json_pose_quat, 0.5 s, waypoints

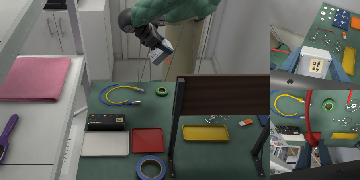R 460 300 260, 38 41 -83, -86 48 -16, 18. L 474 408 300, -66 34 -66, 50 87 -5, 60. Camera 1157 1017 924, -46 -55 -69, -76 65 -1
{"right": {"position": [0.460, 0.300, 0.260], "rotation": [0.282, -0.504, 0.813, 0.075], "gripper": 0.018}, "left": {"position": [0.474, 0.408, 0.300], "rotation": [0.401, -0.244, -0.879, -0.084], "gripper": 0.060}}

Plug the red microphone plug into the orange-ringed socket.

{"right": {"position": [0.464, 0.306, 0.260], "rotation": [0.283, -0.507, 0.811, 0.072], "gripper": 0.000}, "left": {"rotation": [0.401, -0.243, -0.879, -0.087], "gripper": 0.050}}
